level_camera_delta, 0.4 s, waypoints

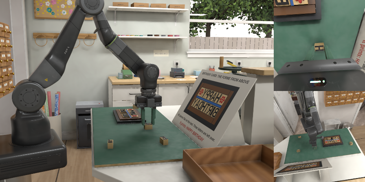R 51 315 1099, 0 100 0, 98 0 21, 33. Camera 355, 0 16 99, 100 0 0

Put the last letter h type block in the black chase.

R500498499500500500492
